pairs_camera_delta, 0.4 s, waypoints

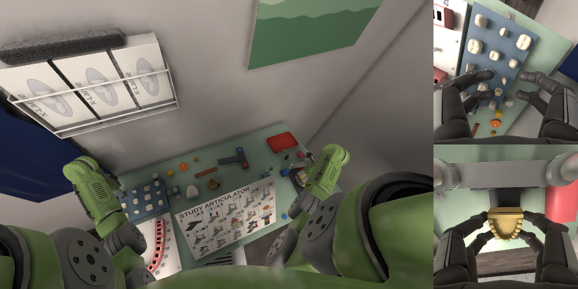R 469 185 842, -1 57 82, 98 -17 13, 55, tips 19 -35 146, 18 36 146, -18 26 145, -18 -26 146. L -465 228 753, 0 56 83, -69 -60 40, 37, tips 18 26 130, 18 -26 131, -18 -26 130, -18 26 130. Base. Head -7 56. Camera 1677, 0 -56 -83

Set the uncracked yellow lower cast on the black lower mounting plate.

R: position x=-2 y=-1 z=+0 rotation rx=+0.1 ry=+0.1 rz=-0.1 grip=-15 thumb thumb_x=+0 thumb_y=+20 thumb_z=-5 index index_x=+0 index_y=-29 index_z=-9 middle middle_x=+0 middle_y=-17 middle_z=-5 ring ring_x=+0 ring_y=+17 ring_z=-5 | L: position x=+0 y=+0 z=+0 rotation rx=+0.0 ry=+0.1 rz=+0.0 grip=-1 thumb thumb_x=+0 thumb_y=-1 thumb_z=-1 index index_x=+0 index_y=+1 index_z=-1 middle middle_x=+0 middle_y=+1 middle_z=+0 ring ring_x=+0 ring_y=+0 ring_z=+0 | base forward=+0 left=+0 turn_left=+0.0
